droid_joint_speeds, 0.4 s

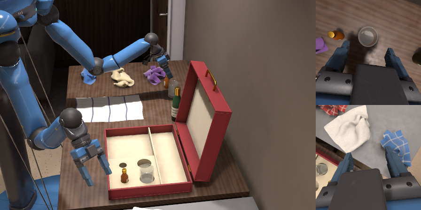R joints 35 20 117 0 -102 0, 516 -522 226, 48 -34 -81, -57 -82 0, 70. L joints 21 30 90 0 -95 1, 642 433 153, 40 16 -90, 38 -93 1, 79. Torso joints 660. Base. Camera 853 -1522 1172, -11 84 -53, 99 14 1

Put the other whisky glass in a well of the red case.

[0.00, 0.00, 0.00, 0.00, 0.00, 0.00, 0.25, 0.00, 0.05, -0.23, 0.00, 0.11, -0.03, 0.16, 0.000, 0.000, 0.000, 0.000]
